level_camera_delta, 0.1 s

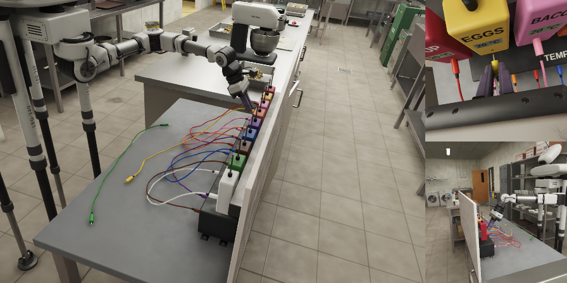R 197 553 1115, 52 84 -17, -33 1 -95, 10. Base. Camera 717, 5 55 84, 100 -9 0

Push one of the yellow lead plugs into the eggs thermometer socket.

R506501498500501500490 B500500500
